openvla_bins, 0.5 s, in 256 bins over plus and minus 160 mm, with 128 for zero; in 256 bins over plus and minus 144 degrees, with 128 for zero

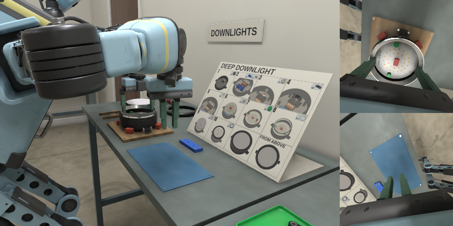R -2 29 656, 0 96 27, -96 7 -25, 19. L -123 -18 957, -1 96 28, 87 -13 47, 106. Base. Camera 335, 1 -96 -28

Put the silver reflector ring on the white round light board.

128 128 128 128 128 128 43 129 140 131 128 128 128 255 128 128 128
